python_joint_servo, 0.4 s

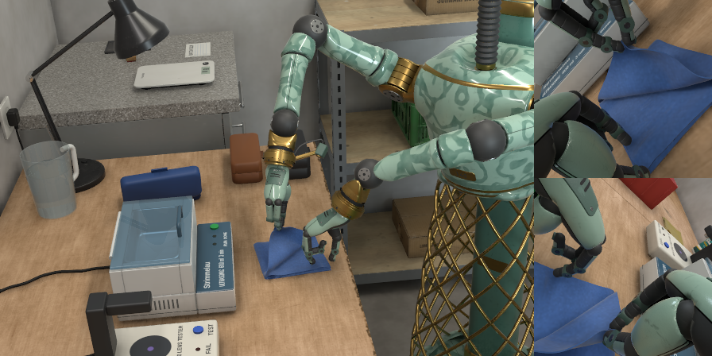R joints 139 37 12 104 -66 -10 17, 457 -223 68, 0 -1 -100, 93 37 0, 0, tips 13 33 103, 14 46 104, 6 37 55. L joints 99 -11 61 64 87 37 -136, 450 -124 24, -2 2 -100, -76 65 3, 15, tips 12 -20 105, 13 -58 105, 6 -37 62. Torso joints 570. Camera 1432 664 867, -65 -60 -47, -66 75 -6
right.servo_j([2.420, 0.639, 0.203, 1.820, -1.161, -0.171, 0.290])
right.gripper.move(0.000)
right.move_thumb(0.013, 0.033, 0.103)
right.move_index(0.014, 0.046, 0.104)
right.move_middle(0.006, 0.037, 0.055)
left.servo_j([1.724, -0.186, 1.057, 1.125, 1.510, 0.647, -2.370])
left.gripper.move(0.015)
left.move_thumb(0.012, -0.020, 0.105)
left.move_index(0.013, -0.058, 0.105)
left.move_middle(0.006, -0.037, 0.062)
torso.move(0.570)

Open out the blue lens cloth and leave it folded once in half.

right.move_thumb(0.013, 0.036, 0.102)
right.move_index(0.014, 0.043, 0.103)
right.move_middle(0.006, 0.038, 0.055)
left.servo_j([1.736, -0.191, 1.033, 1.154, 1.461, 0.634, -2.274])
left.gripper.move(0.014)
